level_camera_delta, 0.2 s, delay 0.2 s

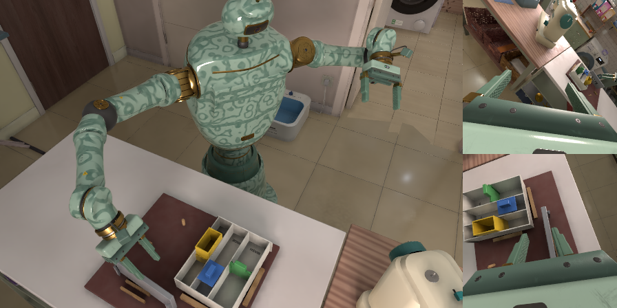R -218 786 382, 48 82 -30, -53 0 -85, 47. L 451 658 847, -10 53 -84, -93 -35 -11, 110. Base. Camera 921, -1 72 69, 100 2 0

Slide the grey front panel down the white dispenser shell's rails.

R473521498500501500500 L500500500
